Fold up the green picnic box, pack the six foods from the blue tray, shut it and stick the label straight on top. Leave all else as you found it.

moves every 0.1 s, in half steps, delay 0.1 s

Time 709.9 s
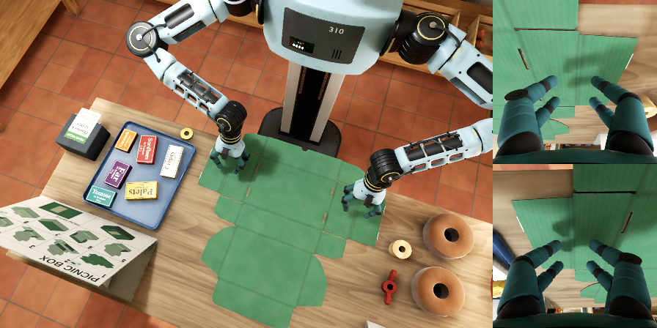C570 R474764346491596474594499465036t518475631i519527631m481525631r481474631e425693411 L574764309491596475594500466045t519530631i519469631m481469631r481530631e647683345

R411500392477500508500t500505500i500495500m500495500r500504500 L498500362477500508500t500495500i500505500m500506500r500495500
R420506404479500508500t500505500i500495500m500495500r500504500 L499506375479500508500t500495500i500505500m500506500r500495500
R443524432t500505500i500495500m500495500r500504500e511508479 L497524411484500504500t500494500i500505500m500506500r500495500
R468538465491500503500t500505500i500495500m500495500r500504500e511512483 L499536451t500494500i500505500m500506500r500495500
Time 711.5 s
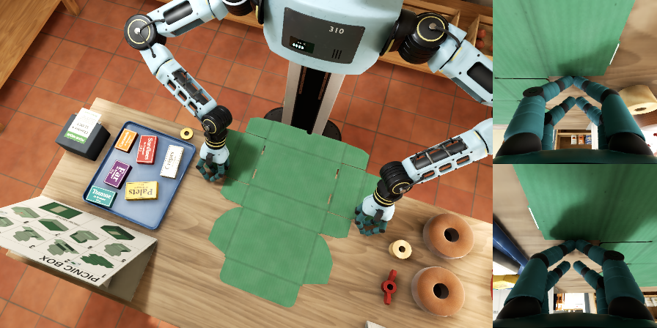C570 R463769342486590459594499465000t518495631i519508631m481504631r481485631e423694418 L580769298486590460594499466000t518505631i519490631m481494632r481508632e649684348

Rt500510496i500486493r500513495
Rt500509496 L503504503t500497499i500503499m500506498r500495498
R497488499 L503492501t500502500i500498500m500500499r500500499
R495462491 L500470496t500520502i500481501m500482501r500518501
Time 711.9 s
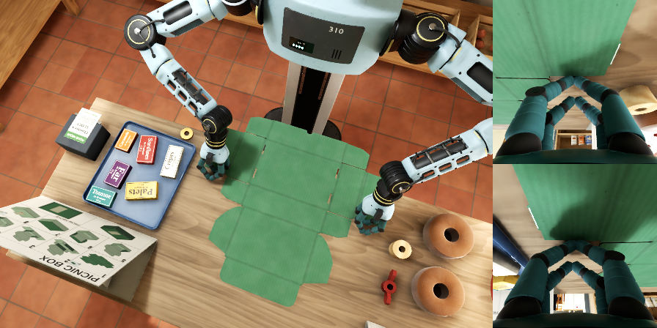C570 R463770342486590460594499465000t518496630i519507630m481502629r481490629e423694418 L579769298486591460594500466000t518505631i519491631m481494632r481507632e649684348

R492434479500504496500 L492446496501496502500t500534501i500465500m500464500r500536500
R491416469501510485500e492464496 L482428504503488503500t500535500i500464499m500461499r500539499
R489426466505522468500 L467440525508470504500t500526498
R489450464507536449500 L451464548513452506500e468496465
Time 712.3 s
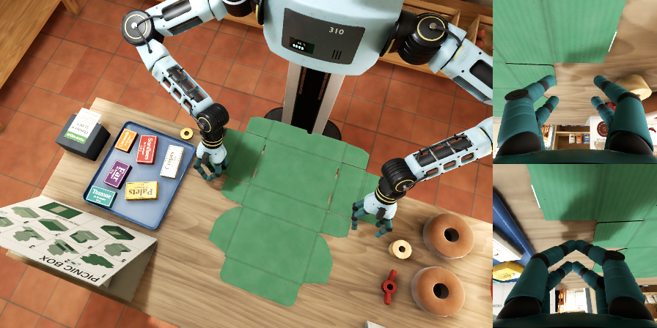C570 R462760338489591461592495462000t518496630i519507630m481502629r481490629e422691418 L578761298486591461595501469063t518539633i519460632m481461633r481539633e650682349

R492476467510544435500 L438490568518436508500e449504448
R492490467510550428500 L432500576521430509500
R493496469509550426500 L432504581522428509500
R493498470508552424500 L432504582521428509500i500499500
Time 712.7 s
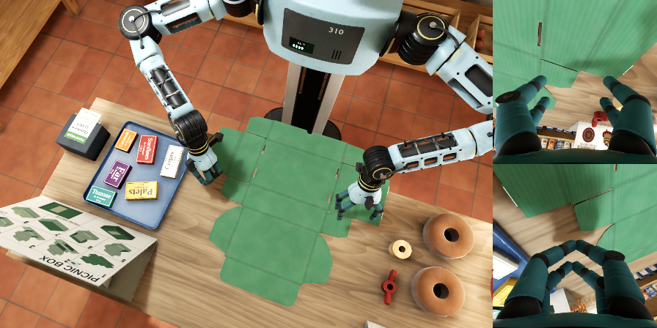C570 R461755332513593466573468440000t518496630i519507630m481502629r481490629e421688419 L568759308495594467600507505080t518548632i519452631m481452631r481548631e644682343

R494500472508552424500 L432506582521426509500m500499500
R493500470508552424500 L432506582521426509500
R493500470509552426500 L433506580521426509500
R493502470509550426500 L433506580521428511500
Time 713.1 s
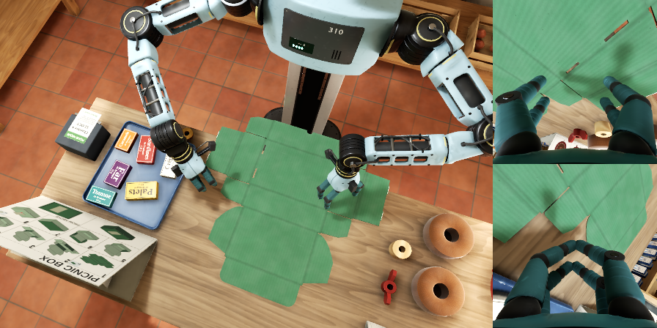C570 R461755327541583464534449421000t518496630i519507630m481502629r481490629e421691420 L557760322502597477588509546081t518548631i519452631m481452631r481549631e632687335

R494502472509550426500 L433506580521428511500
R497502474508552424500 L434506582521428511500e434532484
R497502474508552424500 L435510579521428509500
R497504475509552426500 L438518576521432509500
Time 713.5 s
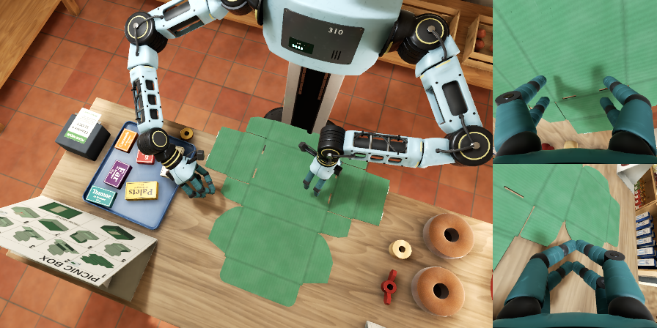C570 R460755322561564453487449415000t518496630i519507630m481502629r481490629e423696421 L546761335503599490561506579081t518548632i519452631m481451631r481549631e620693331

R499510475510550428500 L454534560515446507500
R501520474509548431500 L473550538511468507500
R501536480507538444500e536570506 L491554516
R502554489502524465500e540570500 L500548504
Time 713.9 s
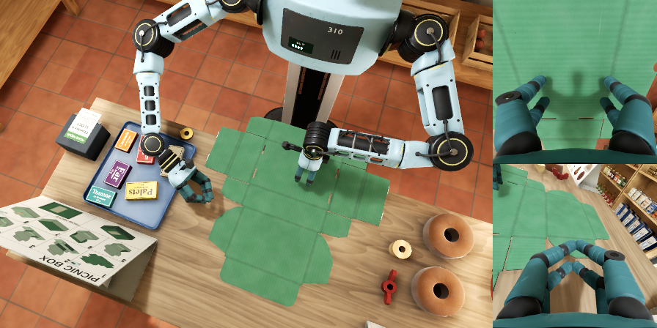C570 R460756317567540438446469422000t518496630i519507630m481502629r481490629e426704422 L538767345501600499536500593081t518548631i519452631m481451631r481549631e612699330

R504552499501512485500e533556498 L503532503
L503516501500500500500
R503514503
R503504501
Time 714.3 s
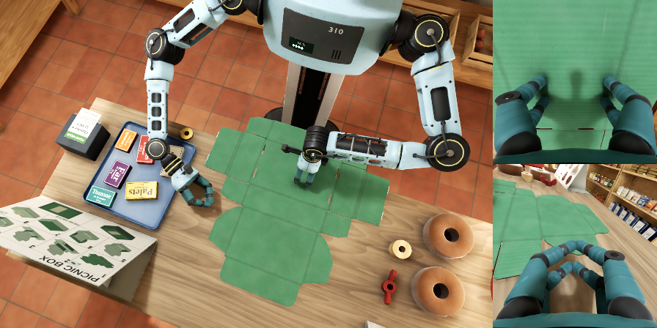C570 R460763316566534433437476426000t518496630i519507630m481502629r481490629e431714423 L538771345500600500535500594081t518548631i519451631m481451631r481549631e612702331

hold
Lt501501500
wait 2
R502498499
R504498499
hold
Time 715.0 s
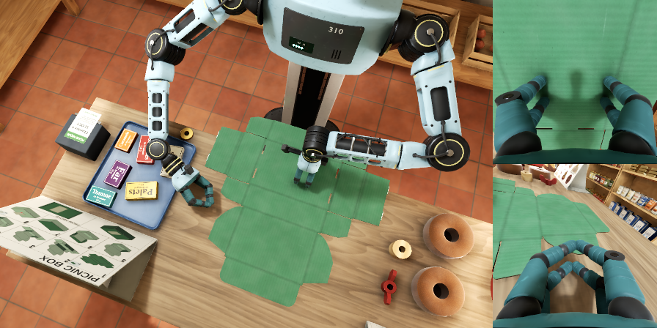C570 R460764316566534433437475426000t518496630i519507630m481502629r481490629e431714423 L538771345500600500535500594081t519549631i519451631m481451631r481549631e612702331

hold
hold
L503506501498500501500
L503504503491500503500i500500501
L505504507483500506500t501500500
